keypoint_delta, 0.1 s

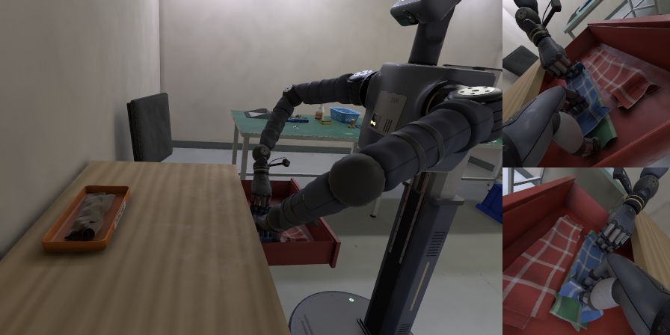R 101 564 1026, 0 100 -2, 11 -2 -99, 2, tips 15 33 126, 20 50 125, 4 50 127, -13 48 122, -28 49 109. L 119 578 839, -2 98 17, 10 17 -98, 59, tips 15 -10 124, 21 -84 125, 4 -84 125, -13 -84 122, -28 -86 109. Base. Camera 1279, 3 36 93, 100 -9 0

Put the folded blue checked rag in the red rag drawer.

R495498517501500495500500504t502525491i500491496m501493496r500500499l500500500 L500501499501501497500499506t501501501i500500500m500500500r500501500l500500500 B500500500
